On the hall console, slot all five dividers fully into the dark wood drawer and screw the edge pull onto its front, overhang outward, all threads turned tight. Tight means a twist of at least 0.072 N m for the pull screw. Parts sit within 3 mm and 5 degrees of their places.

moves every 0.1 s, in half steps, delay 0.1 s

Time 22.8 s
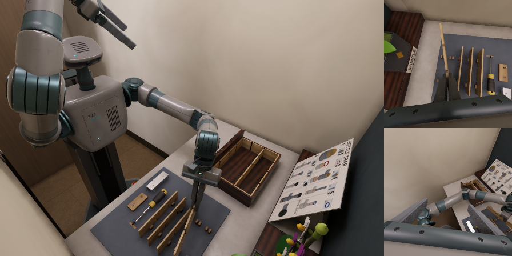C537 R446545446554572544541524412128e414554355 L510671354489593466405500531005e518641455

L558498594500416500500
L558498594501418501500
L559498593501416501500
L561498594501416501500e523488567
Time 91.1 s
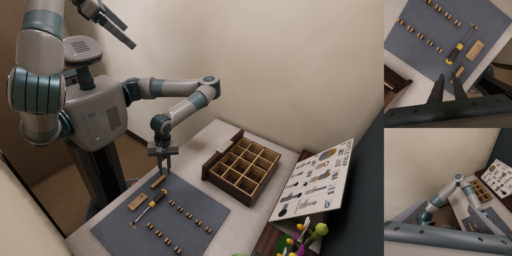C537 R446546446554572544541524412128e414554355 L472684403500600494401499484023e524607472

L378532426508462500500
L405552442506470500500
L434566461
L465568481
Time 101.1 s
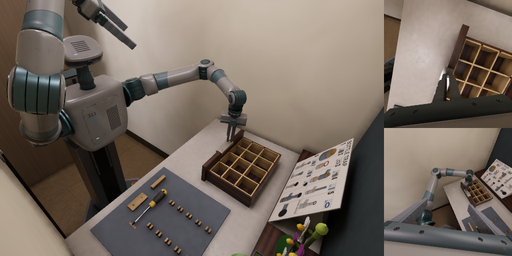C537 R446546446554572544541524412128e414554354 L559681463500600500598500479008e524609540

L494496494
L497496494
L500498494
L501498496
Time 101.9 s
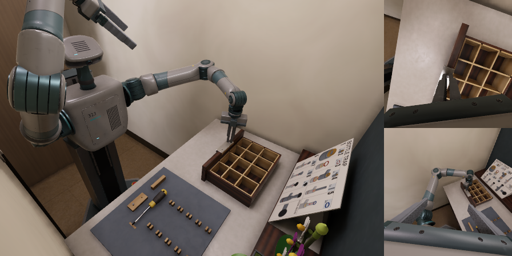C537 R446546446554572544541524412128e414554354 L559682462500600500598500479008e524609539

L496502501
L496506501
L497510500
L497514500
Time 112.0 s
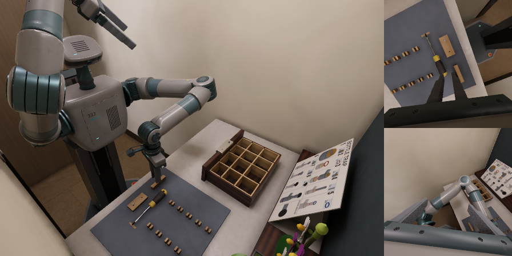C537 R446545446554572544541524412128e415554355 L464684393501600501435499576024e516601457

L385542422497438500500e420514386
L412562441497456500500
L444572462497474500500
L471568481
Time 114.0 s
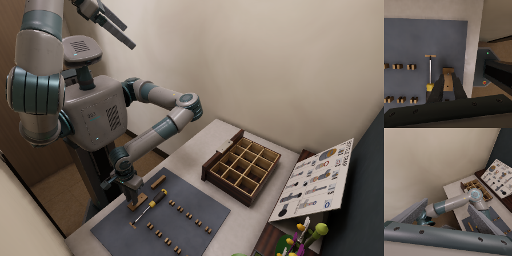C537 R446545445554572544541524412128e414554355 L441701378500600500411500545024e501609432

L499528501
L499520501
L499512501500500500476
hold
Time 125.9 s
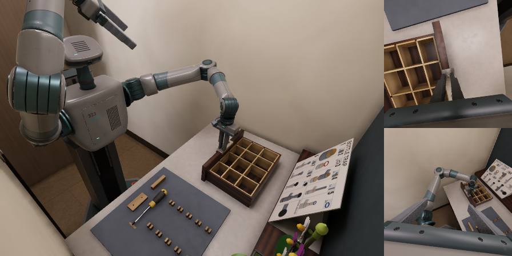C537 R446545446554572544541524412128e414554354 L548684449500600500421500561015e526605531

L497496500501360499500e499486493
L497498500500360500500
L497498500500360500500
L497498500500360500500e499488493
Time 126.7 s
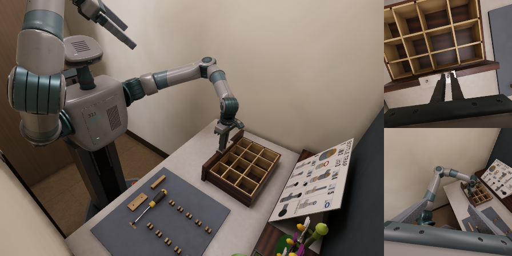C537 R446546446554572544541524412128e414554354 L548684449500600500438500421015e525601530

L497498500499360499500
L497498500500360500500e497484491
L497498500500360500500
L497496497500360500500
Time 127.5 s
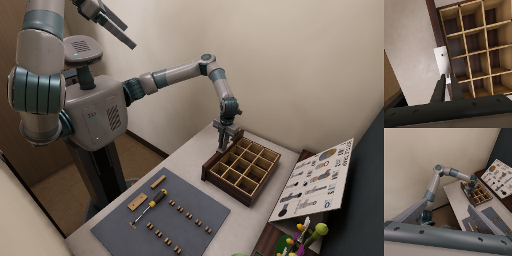C537 R446545446554572544541524412128e414554354 L548684449500600500578500438015e524597528

L497498500500454500500
L497498500500524500500
L497498500500584500500e503510497
L497498500500618500500
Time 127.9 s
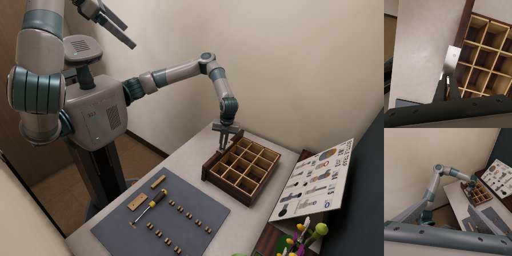C537 R446545446554572544541524412128e415554354 L548684449500600500595500470008e524595528

L497498500500634500500
L497498500500638500500
L497498500500640500500e504514499
L497498500500640500500
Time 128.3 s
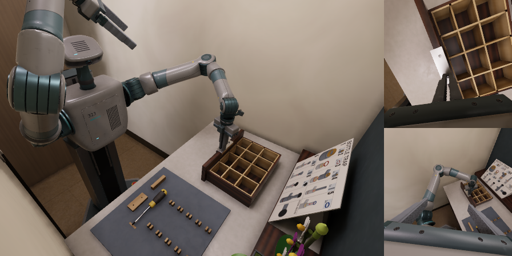C537 R446546446554572544541524412128e414554354 L548684449500600500555500416008e525598529

L497498500500642500500
L497498500500642500500
L497498500500642500500e504514499
L497498500500642500500
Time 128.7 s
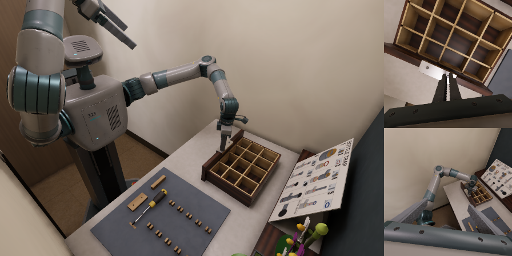C537 R446545446554572544541524412128e414554354 L548684449500600500479500402008e525600529

L497498500500642500500
L497498500500642500500
L497498500500642500500e503512500
L497498500500640500500
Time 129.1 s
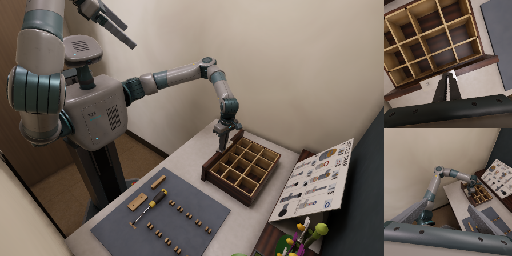C537 R446545446554572544541524412128e415554354 L548684449500600500416500446008e526602530

L497498500500640500500
L497498500500642500500e503512497
L497498500500642500500
L497498500500642500500
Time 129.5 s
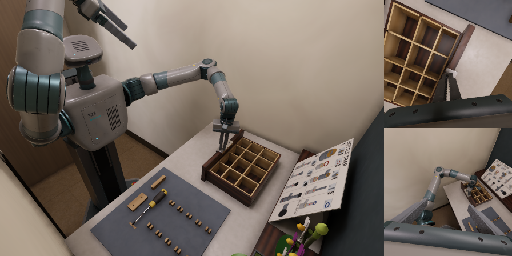C537 R446546446554572544541524412128e415554354 L548684449500600500402500522008e526604530

L497498500500642500500e503512497
L497498500500642500500
L497498500500642500500
L497498500500640500500e503508494
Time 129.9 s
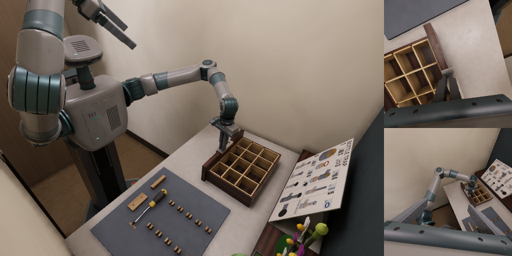C537 R446546446554572544541524412128e414554354 L548685449500600500447500585008e526606531

L497496500500640500500
L497496500500642500500
L497496500500642500500
L497496500500640500500e503508494
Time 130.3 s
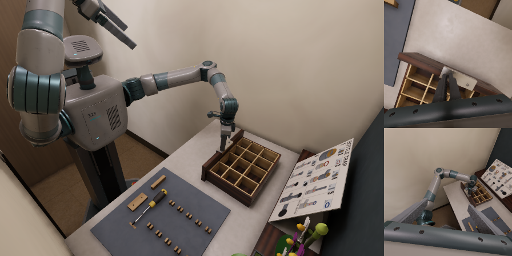C537 R446546446554572544541524412128e414554354 L548685449500600500523500597008e526608531

L497496500500630500500
L497496500500616500500
L497496500500580500500
hold
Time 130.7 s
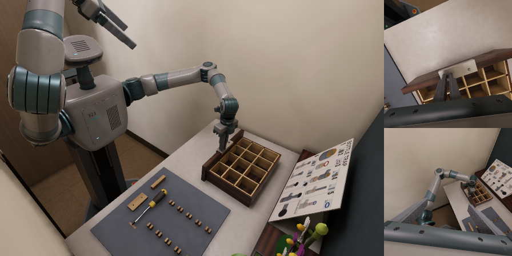C537 R446545446554572544541524412128e414554354 L548685449500600500583500557008e527609531

hold
hold
hold
hold
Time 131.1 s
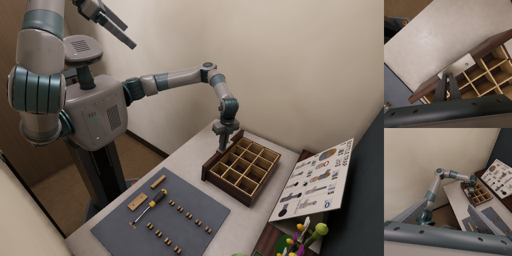C537 R446545446554572544541524412128e414554354 L548685449500600500592500540008e527610531

L497496500500468500510
L497496500500432500507e500492494
L497498500500396500500
L497498500501376499500
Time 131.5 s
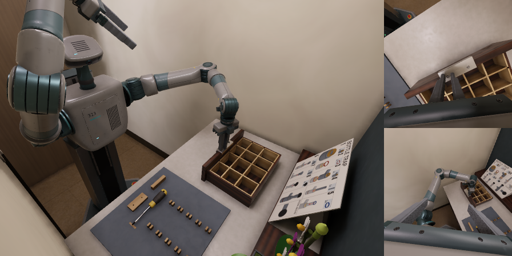C537 R446545446554572544541524412128e414554354 L548684449500600500581500558018e527609531

L496498499501366499500e500490492
L496498499500360500500
L496498499500358500500
L497498500500358500500e499490499
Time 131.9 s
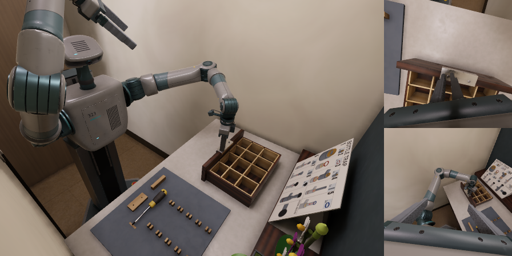C537 R446546446554572544541524412128e415554354 L548685449500600500520500598015e526608531

L497498500500358500500
L497498500500358500500
L497498500500358500500e499488496
L497496500500360500500
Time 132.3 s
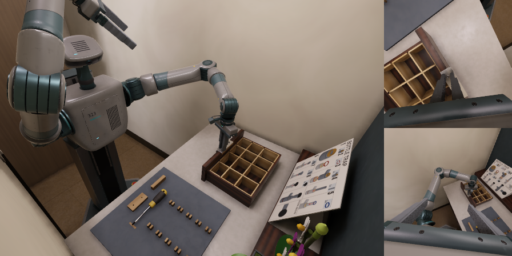C537 R446545446554572544541524412128e414554354 L548685449500600500444500583015e526606531

L497496500500360500500
L497496500500358500500
L497498500501358499500e499486493
L497498500501358499500
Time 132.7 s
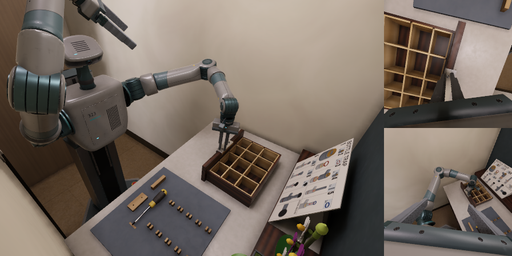C537 R446546446554572544541524412128e414554354 L548685449500600500402500519015e526605530

L497498500501358499500
L496496499500358500500
L497498500499358499500e499488496
L497498500500358500500
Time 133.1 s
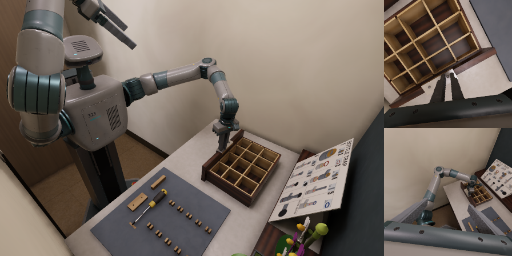C537 R446546446554572544541524412128e414554354 L548685449500600500417500444015e526603530

L497498500500358500500
L497498500500358500500e499486490
L499496499501360499500
L497496500501360499500
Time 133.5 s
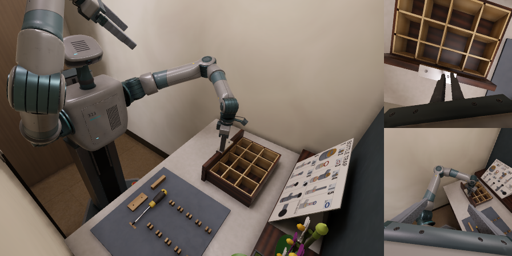C537 R446546446554572544541524412128e415554354 L548685449500600500482500402015e525601530

L497498500500358500500
L497498500500358500500e497484491
L497498500500358500500
L497496500501360499500
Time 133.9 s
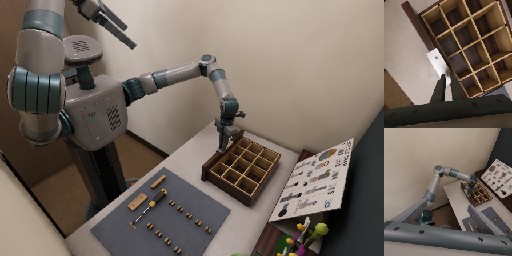C537 R446546446554572544541524412128e414554354 L548685449500600500557500418015e525598529

L497496500501368499500
L496496499500390500485
L497498500500454500500e500494492
L497498500500524500500
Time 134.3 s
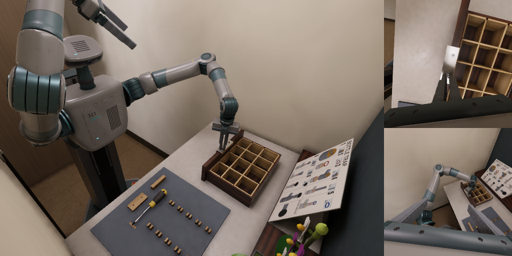C537 R446545446554572544541524412128e414554354 L548684449500600500596500474008e524596528

L497498500500584500500
L497498500500618500500
L497498500500634500500e504516501
L497498500500640500500
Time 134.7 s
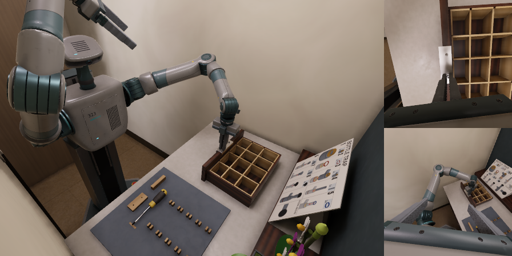C537 R446546446554572544541524412128e414554354 L548684449500600500577500436008e524597528

L497498500500640500500
L497498500500642500500
L497498500500642500500e504514499
L497498500500642500500
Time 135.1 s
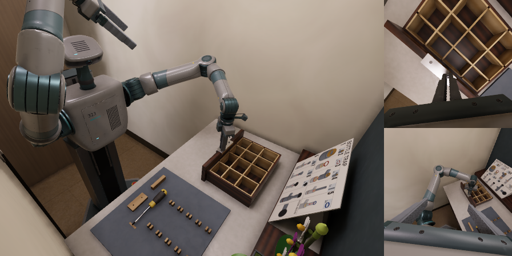C537 R446546446554572544541524412128e414554354 L548685449500600500509500400008e525599529

L497498500500642500500
L497498500500640500500
L497498500500640500500e503514500
L497498500500642500500
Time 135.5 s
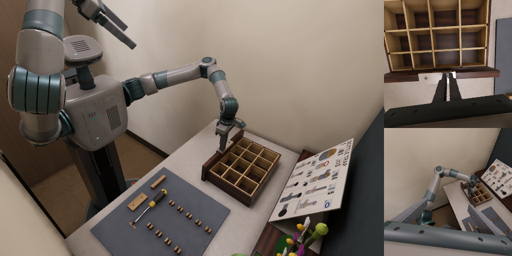C537 R446546446554572544541524412128e414554354 L548685449500600500436500423008e525602530

L497498500500642500500
L497498500500642500500e503512500
L497498500500642500500
L497498500500642500500
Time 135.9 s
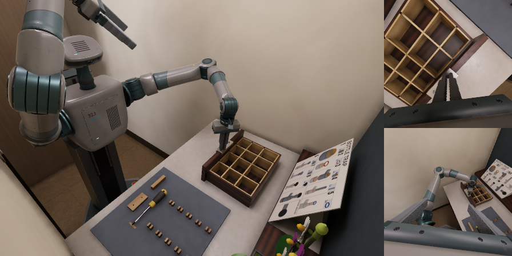C537 R446545446554572544541524412128e414554354 L548685449500600500400500492008e526604530

L497498500500642500500e503510497
L497498500500640500500
L497498500500640500500
L497498500500642500500e503510497
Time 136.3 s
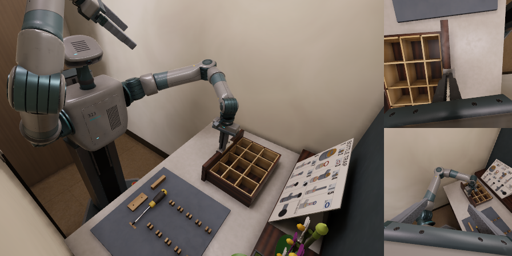C537 R446545446554572544541524412128e415554354 L548685449500600500424500565008e526605531

L497498500500642500500
L497498500500642500500
L497498500500642500500
L497498500500642500500e501508499
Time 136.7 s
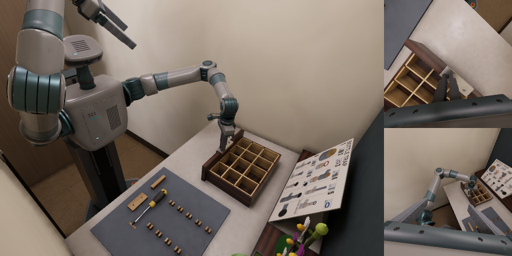C537 R446545446554572544541524412128e415554354 L548685449500600500493500600008e526607531

L497498500500642500500
L497498500500640500500
L497498500500630500500
L497498500499614499500e501504496
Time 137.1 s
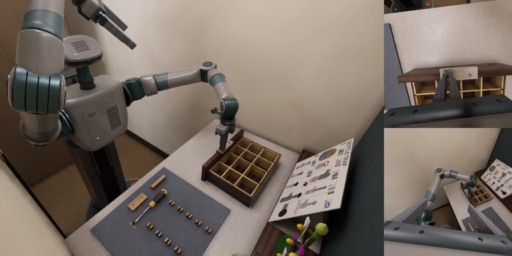C537 R446546446554572544541524412128e414554354 L548685449500600500566500575008e527609531

L497498500499580499500
hold
hold
hold
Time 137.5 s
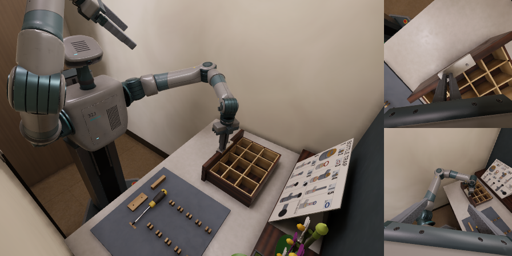C537 R446546446554572544541524412128e414554354 L548685449500600499591500541008e526609531

hold
hold
L497498500501466499510
L497498500501432499507
L497498500500396500500
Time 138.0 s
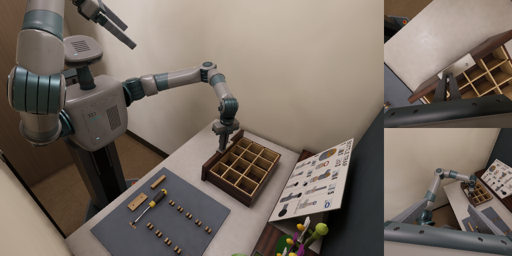C537 R446546446554572544541524412128e414554354 L548685449500600499590500543012e526609531

L497498500500378500500e502494490
L497498500500368500500
L496498499500362500500
L496500499500360500500e500492494
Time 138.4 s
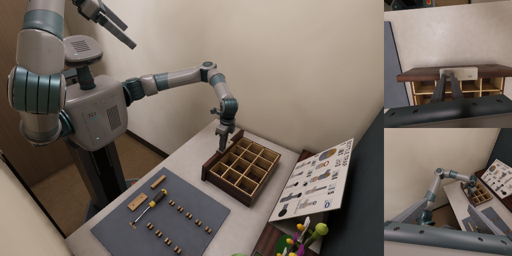C537 R446545446554572544541524412128e414554354 L548685449500600500548500588015e526608531

L497500500500360500500
L497500500500360500500
L497500500500360500500e500492494
L499500499500360500500
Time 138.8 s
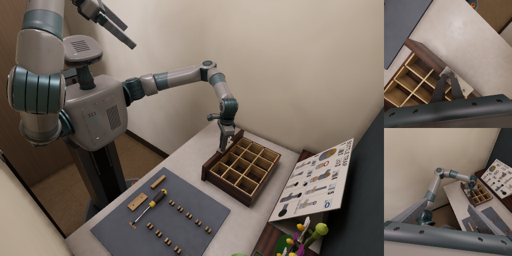C537 R446545446554572544541524412128e414554354 L548685449500600500472500596015e526607531

L499500499500360500500
L499500499500360500500e499488496
L499500501500360500500
L497500503500360500500
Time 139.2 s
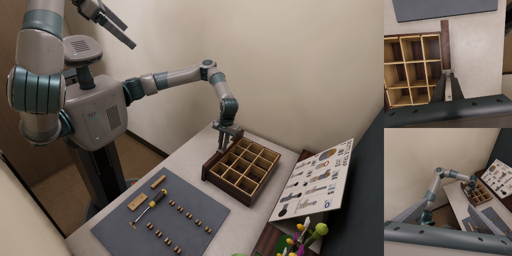C537 R446546446554572544541524412128e415554354 L548685449500600500413500549015e526606530

L497500503500360500500
L497500503500360500500e499488493
L496500501500360500500
L496500501501360501500
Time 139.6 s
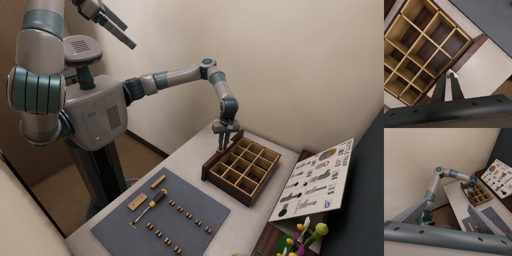C537 R446546446554572544541524412128e415554354 L548685449500600499404500473015e526604530

L496500501500360500500
L496500501500360500500e499486493
L496500501500362500500
L496500499500360500500
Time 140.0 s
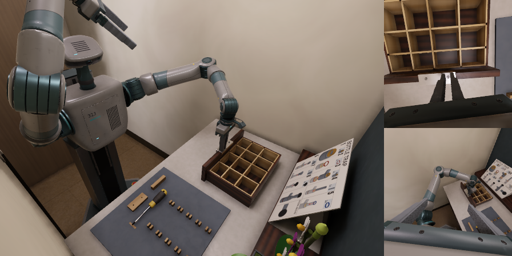C537 R446546446554572544541524412128e414554354 L548685449500600500450500413015e525602530

L496500499500360500500
L496500499500360500500e499486490
L496500499500360500500
L496500499500360500500
